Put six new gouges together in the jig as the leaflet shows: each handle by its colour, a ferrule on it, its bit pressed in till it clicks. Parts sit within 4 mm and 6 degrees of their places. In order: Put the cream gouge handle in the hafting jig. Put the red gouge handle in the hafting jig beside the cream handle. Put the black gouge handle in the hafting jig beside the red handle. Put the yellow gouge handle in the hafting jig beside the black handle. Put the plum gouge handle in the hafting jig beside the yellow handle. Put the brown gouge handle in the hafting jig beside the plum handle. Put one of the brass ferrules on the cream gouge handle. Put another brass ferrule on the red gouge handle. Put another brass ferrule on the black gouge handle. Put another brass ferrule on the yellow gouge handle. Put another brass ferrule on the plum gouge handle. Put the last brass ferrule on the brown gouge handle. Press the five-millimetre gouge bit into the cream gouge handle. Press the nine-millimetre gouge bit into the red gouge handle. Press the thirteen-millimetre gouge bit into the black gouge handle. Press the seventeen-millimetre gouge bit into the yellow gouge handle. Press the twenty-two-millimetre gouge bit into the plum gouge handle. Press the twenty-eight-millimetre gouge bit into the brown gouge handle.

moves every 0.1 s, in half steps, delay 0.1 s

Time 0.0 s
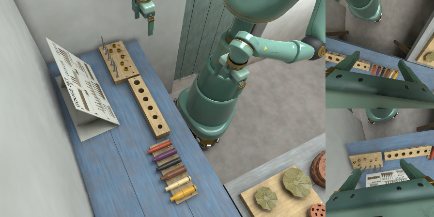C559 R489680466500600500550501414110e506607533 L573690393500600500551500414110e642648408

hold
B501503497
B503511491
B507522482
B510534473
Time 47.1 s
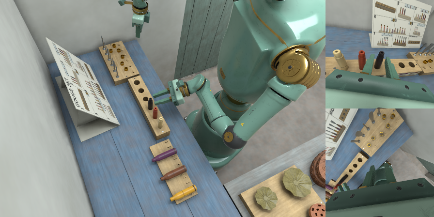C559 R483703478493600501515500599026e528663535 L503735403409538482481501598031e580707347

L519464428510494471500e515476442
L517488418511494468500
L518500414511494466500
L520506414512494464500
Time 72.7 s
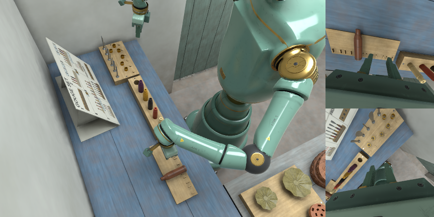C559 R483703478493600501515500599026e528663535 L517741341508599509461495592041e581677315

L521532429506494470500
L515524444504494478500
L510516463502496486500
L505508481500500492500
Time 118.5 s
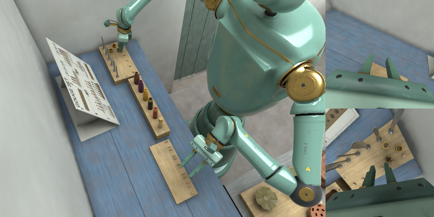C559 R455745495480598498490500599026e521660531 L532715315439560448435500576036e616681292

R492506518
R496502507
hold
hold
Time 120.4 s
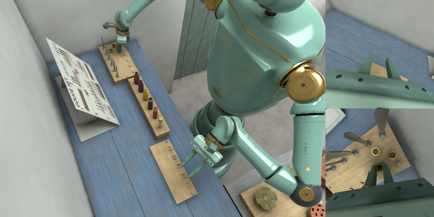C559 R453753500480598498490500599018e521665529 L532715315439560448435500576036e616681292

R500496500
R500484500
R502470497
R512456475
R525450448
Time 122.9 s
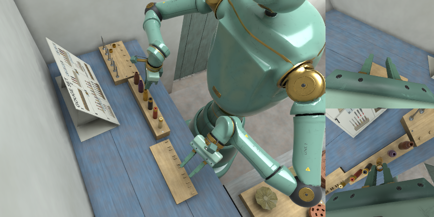C559 R494726418479598498490500599018e501683491 L532715315439560448435500576036e616682292

hold
hold
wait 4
R496506500
R491512500
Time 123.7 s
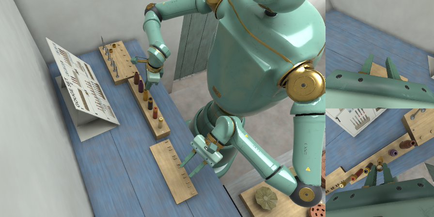C559 R494726418479598498490500599018e501683490 L532715315439560448435500576036e616681292

R491514500
R493512501
R497510501
R500510500
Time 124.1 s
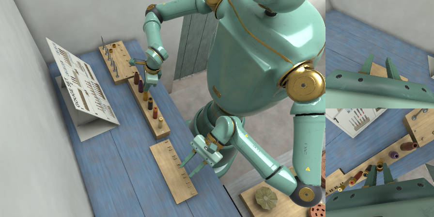C559 R492729418479598498490500599018e502684490 L532715315439560448435500576036e616681292

R500512500
R500512500
R502514501
R502516501
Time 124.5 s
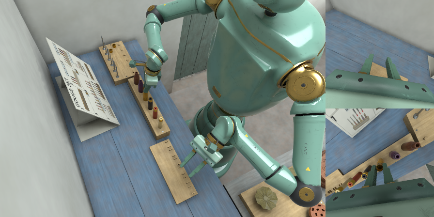C559 R492732418479598498490500599018e503686491 L532715315439560448435500576036e616682292

R500512500
R500508500
R500504500
hold
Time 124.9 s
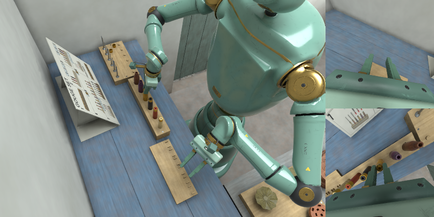C559 R492734418479598498490500599018e504687491 L532715315439560448435500576036e616681292

hold
R500502500500500500514
R500502500500500500508
hold
hold
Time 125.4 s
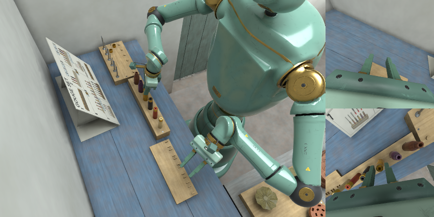C559 R492735418479598498490500599026e504687491 L532715315439560448435500576036e616682292

R502490501
R501476503
R487466518
R469464547500498500500
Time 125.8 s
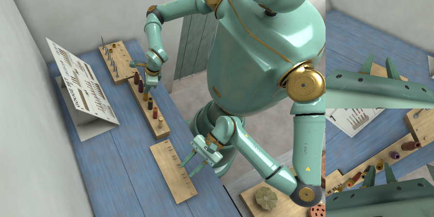C559 R492731418479598497490500599026e503686491 L532715315439560448435500576036e616682292

R455472571500496500500e514470570
R447488585500494500500
R445502589500494500500
R445506589500494500500
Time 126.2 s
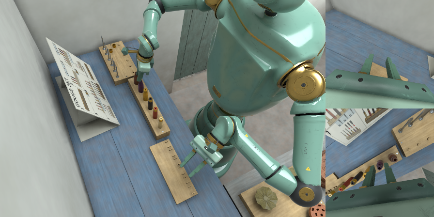C559 R484727431479598497487500599026e505680504 L532714315439560448435500576036e616681292

R445510589500494500500
R444514590
R444520590502496501500
R445526586502494501500
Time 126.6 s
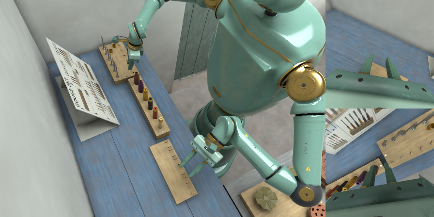C559 R471730452480598496483500599026e512672518 L532715315439560448435500576036e616681292

R446530584500494500500
R447532585499494502500
R447532585499494502500
R447532585
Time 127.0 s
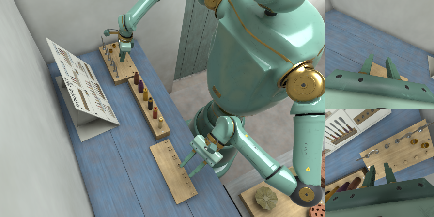C559 R459736470480598495478500598026e516667525 L532715315439560448435500576036e616681292

R447532585502496501500
R447532585502494501500
R453530579500494500500
R458528570
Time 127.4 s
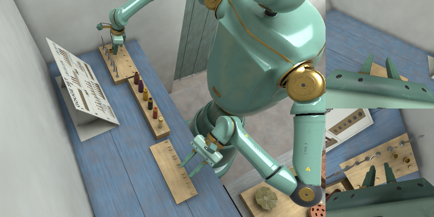C559 R448743489480598495475500597026e518666527 L532715315439560448435500576036e616681292

R469520551501498503500
R480514532501498503500
R490508517500498500500
hold
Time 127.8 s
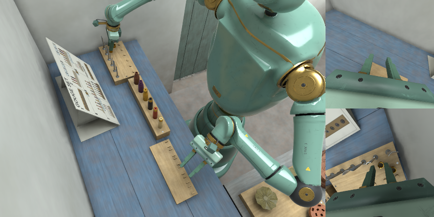C559 R442747499480598494473500596026e517669525 L532715315439560448435500576036e616681292

hold
hold
hold
R500500500
hold
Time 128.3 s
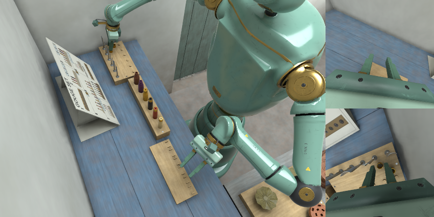C559 R441747499480598494473500596026e517669524 L532715315439560448435500576036e616681292

hold
R501514498
R501528498
R503532499
R502526501
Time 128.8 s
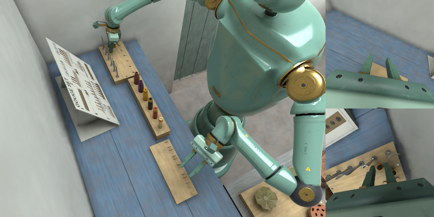C559 R441751499480598494473501596026e516671523 L532715315439560448435500576036e616681292

R502514501
R500504500
R500500500
R500500500502500501474
hold
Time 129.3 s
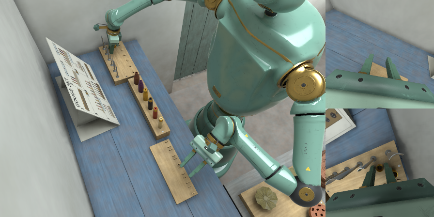C559 R441754499480598494473500596026e516673522 L532715315439560448435500576036e616681292

R500500500500500500500
hold
R500496500
R500484500
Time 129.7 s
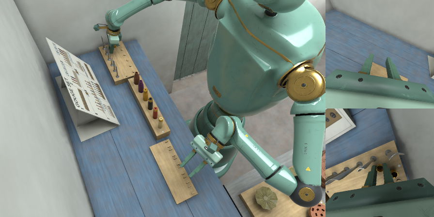C559 R442754499480598494473500596018e516673522 L532715315439560448435500576036e616681292

R503468495
R516454475
R534450452
R546458434
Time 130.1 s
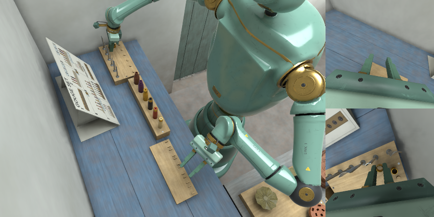C559 R443748496480598494473500596018e517669525 L532715315439560448435500576036e616681292

R553466422
R558470418
R560470414
R560472414
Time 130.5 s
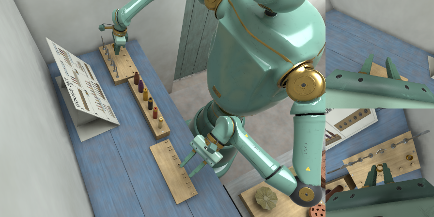C559 R453740481479598495473500596018e518665528 L532715315439560448435500576036e616681292

R558472413
R557472415
R557470415
R556472417
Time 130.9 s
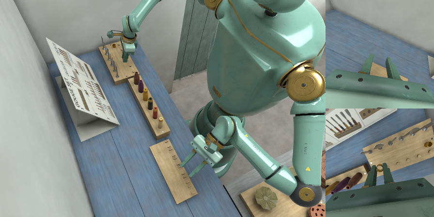C559 R466734463479598494473500596018e517667526 L532715315439560448435500576036e616681292

R557472415
R557476415
R558480418
R552488424
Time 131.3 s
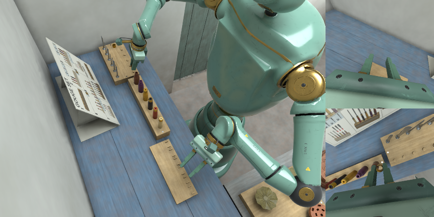C559 R478728446479598494473500596018e512673518 L532715315439560448435500576036e616681292

R543496437
R530502455
R519502474
R509502489
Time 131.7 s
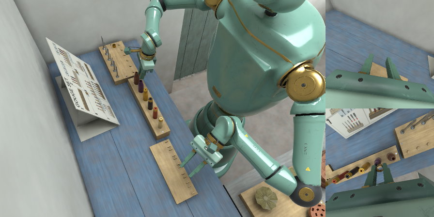C559 R487727432480598494473500596018e507679507 L532715315439560448435500576036e616681292

hold
hold
hold
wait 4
R497506498
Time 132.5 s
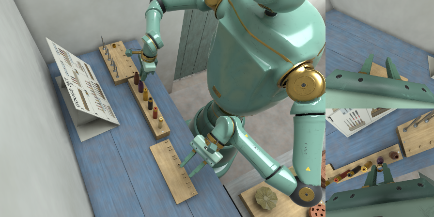C559 R488727431480598494473500596018e506680506 L532715315439560448435500576036e616681292

R492512498
R490512497
R492510498
R496510500
